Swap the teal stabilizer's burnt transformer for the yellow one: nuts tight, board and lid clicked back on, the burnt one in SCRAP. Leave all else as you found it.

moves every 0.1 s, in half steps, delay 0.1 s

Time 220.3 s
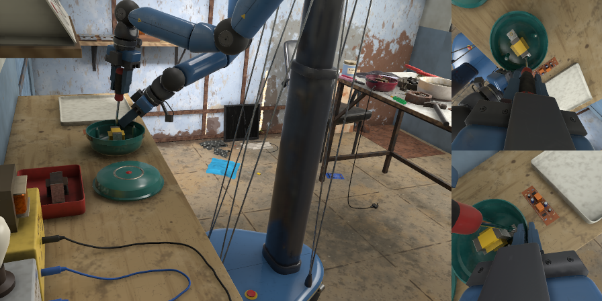C525 R426631562428570502506503600010e519561615 L428600552487599498413490549030e511548527

L497500500490566500500
L497498500490566500500
L497498500493560501500
L494498499497518500500
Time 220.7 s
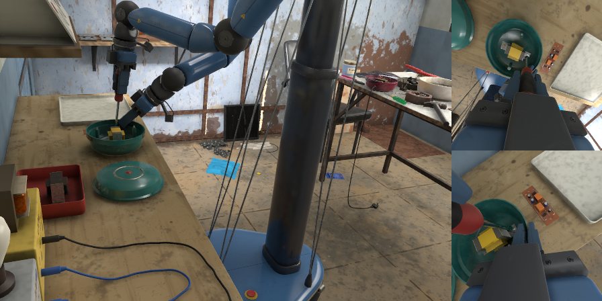C525 R426631562428570502506503600010e519561615 L428600552487599498449495586030e511548527

L492498499503472498500
L490498497506448495500
L489498499506450495500
L489500499502490493500
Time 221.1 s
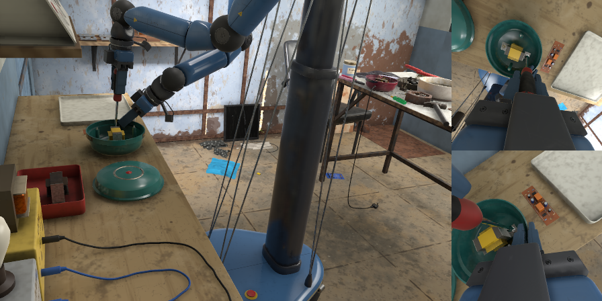C525 R426631562429570502506503600010e519561615 L426600552491600499441496581030e507546528

L486500498499534493500
L487500500498554491500
L490500500499554493500
L494498499500532497500
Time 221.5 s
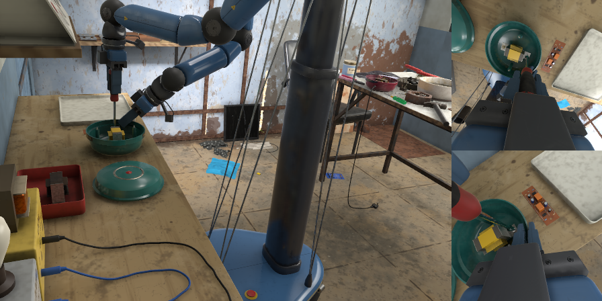C525 R426631562428570502506503600010e519561615 L423600551498600499452500588030e501541528

L499498498502510499500
hold
hold
L501500502500550500500
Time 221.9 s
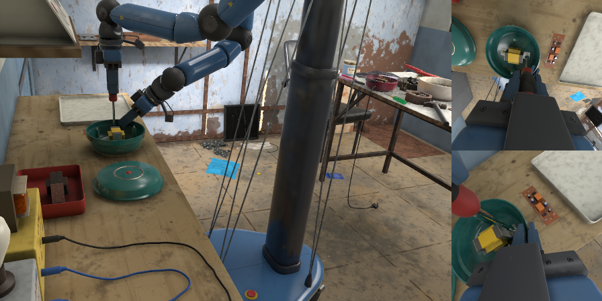C525 R426631562429570502506503600010e519561615 L423600551500600500466500594030e499540528

L501502502500598500500
L501502502500614500500
L501502502500614500500
L501502502500614500500
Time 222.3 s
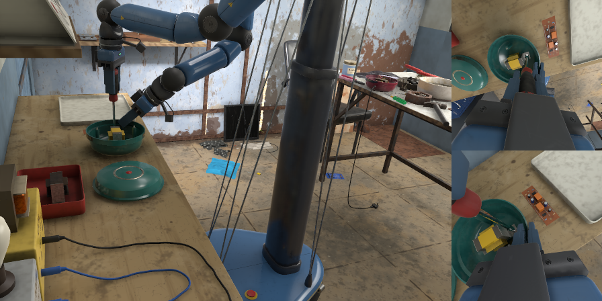C525 R426631562428570502506503600010e519561615 L423601551500600500524500597030e500540529

L501502502500616500500
L503502500500616500500
L502502499500616500500
L502502499500616500500
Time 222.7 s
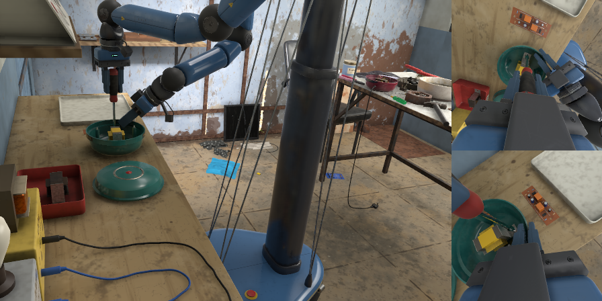C525 R426631562428570502506503600010e519561615 L423601552499600500590501543030e500540529

L500502500499614498500
L500500500499616498500
L502500499500616500500
L502500499500614500500
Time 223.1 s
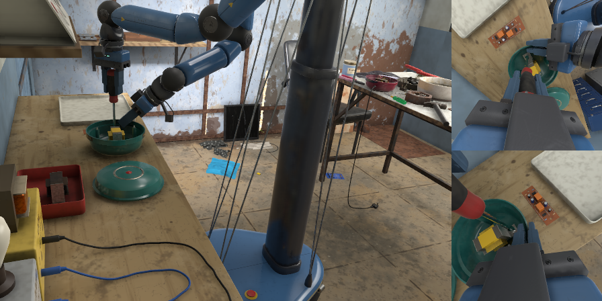C525 R426631562429570502506503600010e519561615 L423602552500600500590500457030e500540529

L502500499500616500500
L502500499500616500500
L502500499500608500510
L500500500500566500500
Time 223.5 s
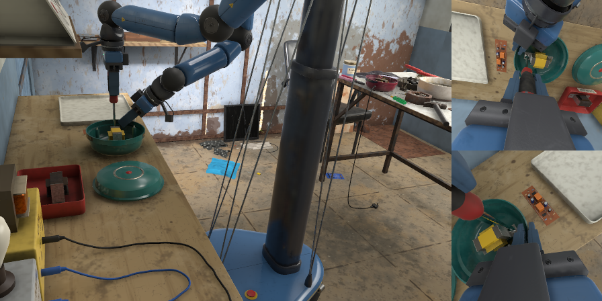C525 R426631562428570502506503600010e519561615 L423602551499600500524500403030e500540528

L500500500500522500500
hold
hold
hold
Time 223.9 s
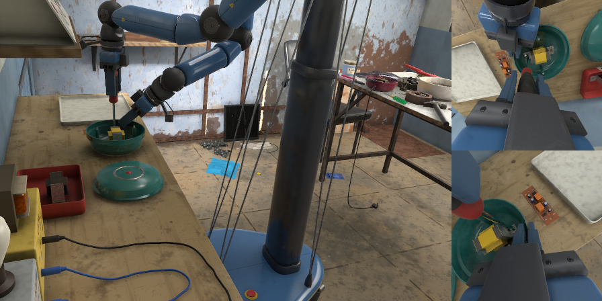C525 R426631562428570502506503600010e519561615 L423602551499600500494500400040e500540528

L500500500500450500500
L500500500500400500500
L500498500500384500500
L499498498500384500500
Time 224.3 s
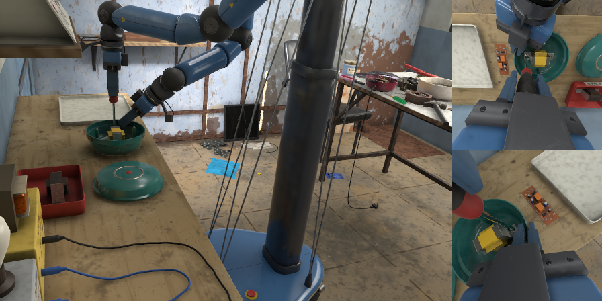C525 R426631562428570502506503600010e519561615 L423602551499600500532500405040e500540528

L499500498500384500500
L500500500500384500500
L500500500500384500500
L500500500500384500500
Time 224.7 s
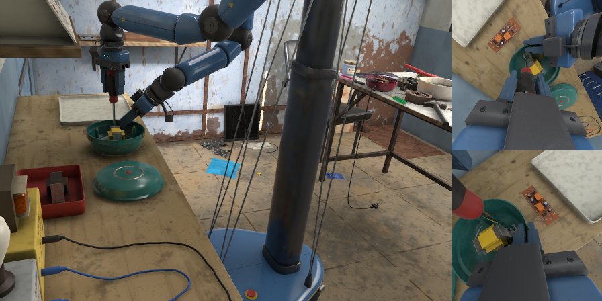C525 R426631562428570502506503600010e519561615 L423602551500600500594500465040e500540528

L500500500500382500500
L500498500500382500500
L500498500500384500500
L500500500500384500500
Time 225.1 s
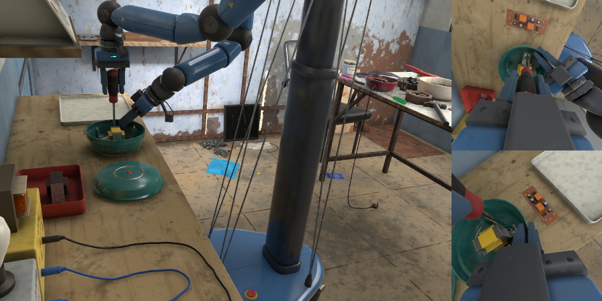C525 R426631562428570502506503600010e519561615 L423602551500600500586500551040e500540529

L500500500500384500500
L500500500500382500500
L500500500500382500500
L500500500500384500500
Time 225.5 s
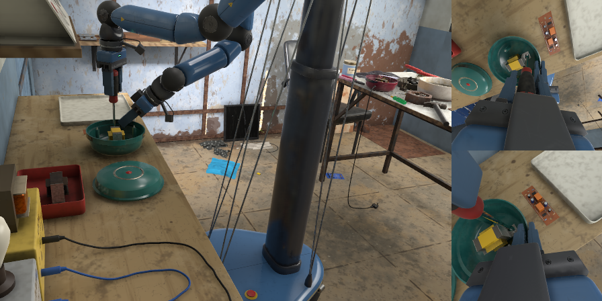C525 R426631562429570502506503600010e519561615 L423602551500600500513500599040e500540529

L500498500500384500500
L500498500500382500500
L500500500500382500500
L500500500500384500500
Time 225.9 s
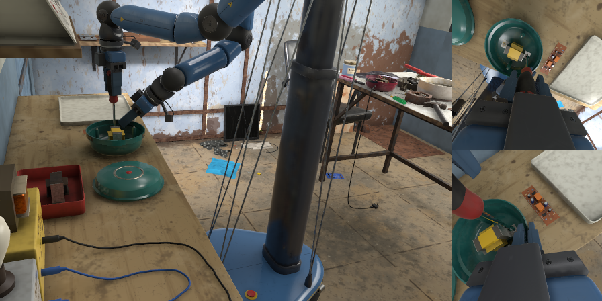C525 R426631562429570502506503600010e519561615 L423601551501600500431501572040e499539529

L500500500500384500500
L500500500500384500500
L502500499498384501500
L502498499498384501500
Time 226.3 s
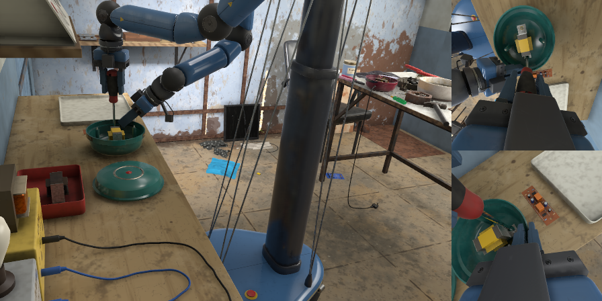C525 R426631562429570502506503600010e519561615 L423602551501600500400501491040e499539529

L500498500500382500500
L500500500500390500460
L500500500500434500500
L500500500500478500500
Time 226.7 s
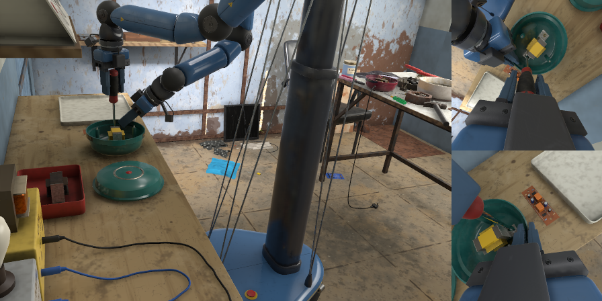C525 R426631562429570502506503600010e519561615 L423602551500600500443500418040e499540529

hold
hold
hold
L500500500500550500500
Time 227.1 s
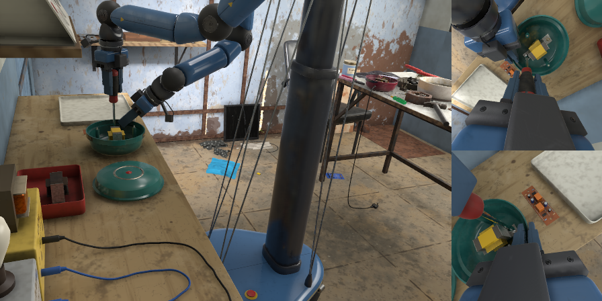C525 R426631562429570502506503600010e519561615 L423602551500600500451500413030e499540529

L500500500500600500500
L500500500501616502500
L500500500501616502500
L500500500500616500500
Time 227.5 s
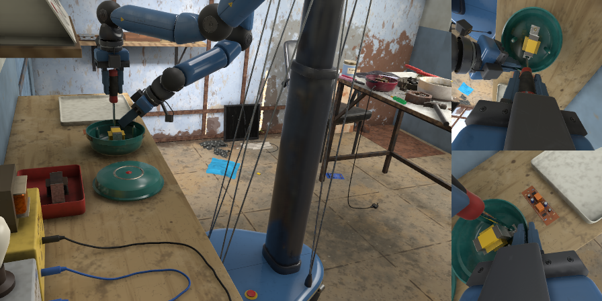C525 R426631562428570502506503600010e519561615 L423602551500600500406500466030e499540529

L500500500500616500500
L500500500502618499500
L500500500502618499500
L500500500502616499500
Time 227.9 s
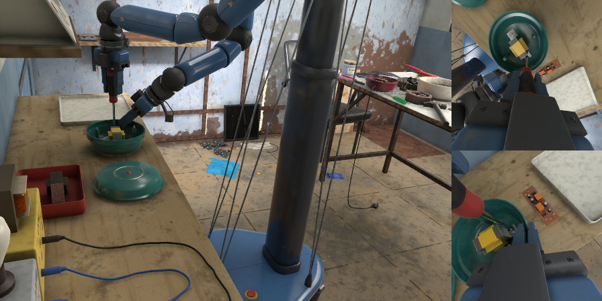C525 R426631562428570502506503600010e519561615 L423602551500600500415501552030e499540529

L501500502500616500500
L501500502500616500500
L500500500502618499500
L500500500502618499500
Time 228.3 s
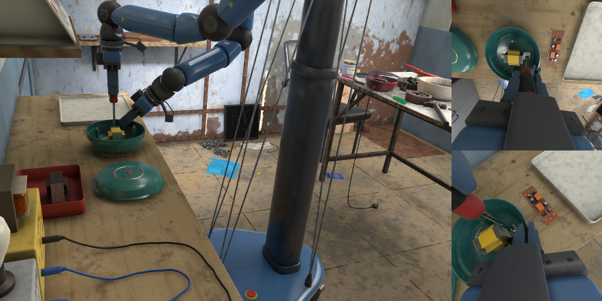C525 R426631562428570502506503600010e519561615 L423602551500600499487501599030e500540529

L500500500502616499500
L500500500502616499500
L502500499500618500500
L503500500500618500500
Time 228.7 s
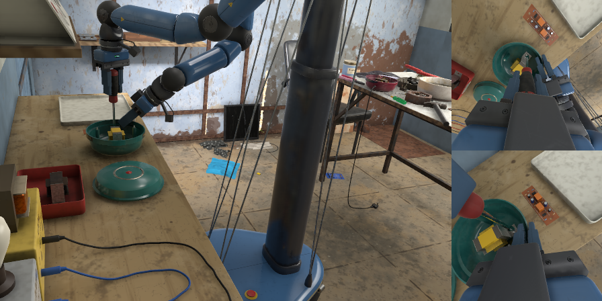C525 R426631562428570502506503600010e519561615 L423602551500600500569500572030e500540529

L500500500499616498500
L500500500499616498500
R500500500 L502500499500616500500
L502500499500616500500
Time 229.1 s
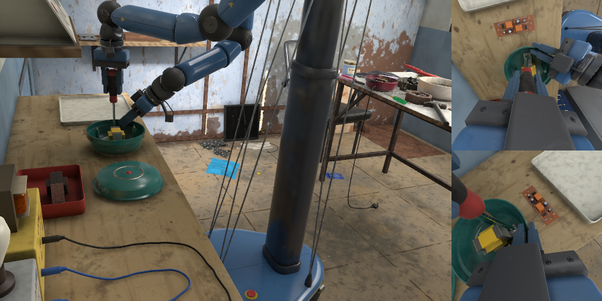C525 R426631562428570502506503600010e519561615 L423602551499600500600501491030e500540529

L500500500499618498500
L500500500499618498500
L502500499500616500500
L502500499500616500500
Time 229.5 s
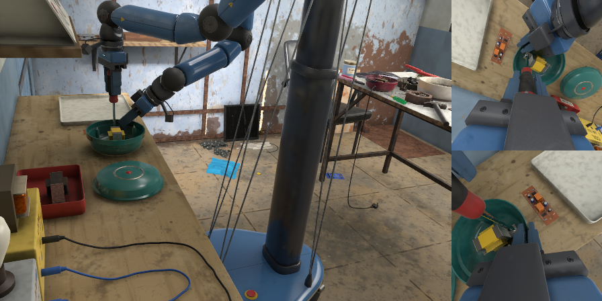C525 R427631562428570502506503600010e519561615 L423602552500600500555500416030e500540529

L500500500500608500510
L500500500500568500500
L500500500500524500500
hold
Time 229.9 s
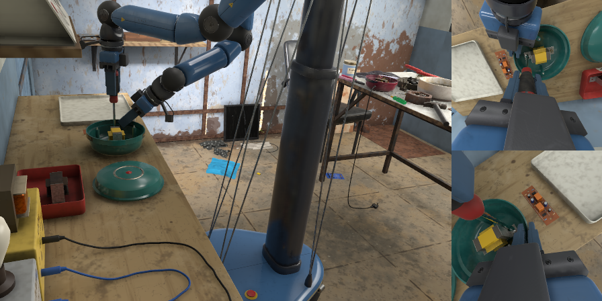C525 R427631562428570502506503600010e519561615 L423602551500600500495500400036e500540529

hold
hold
L499498498500450500500
L499498498500400500500
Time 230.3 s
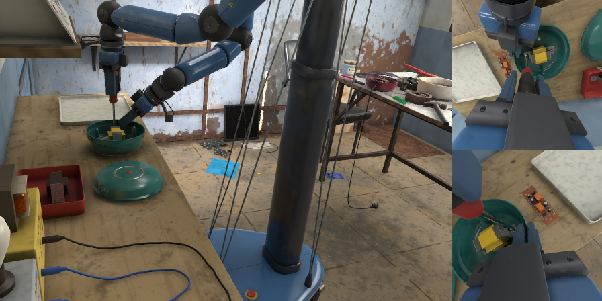C525 R426631562428570502506503600010e519561615 L423602552500600500500500400040e500540529

L500500500500384500500
L500500500500384500500
L502500499500384500500
L502500499500382500500
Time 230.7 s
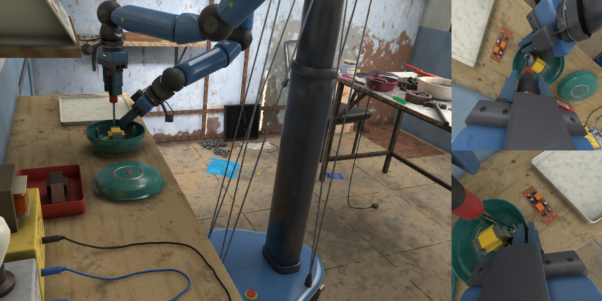C525 R426631562428570502506503600010e519561615 L423602551500600500577500436040e500540529

L500500500500382500500
L500500500500384500500
L500500500500384500500
L500500500500384500500
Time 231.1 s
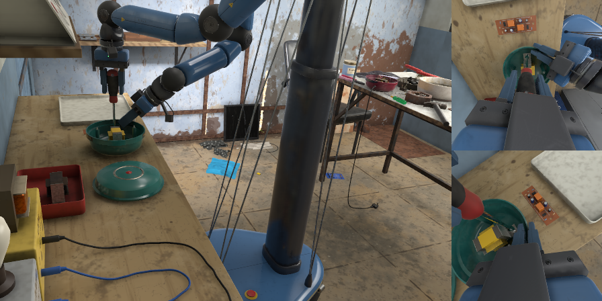C525 R426631562428570502506503600010e519561615 L423602551500600500598500520040e500540529

L500498500500384500500
L500498500500384500500
L499500498500382500500
L500500497500382500500
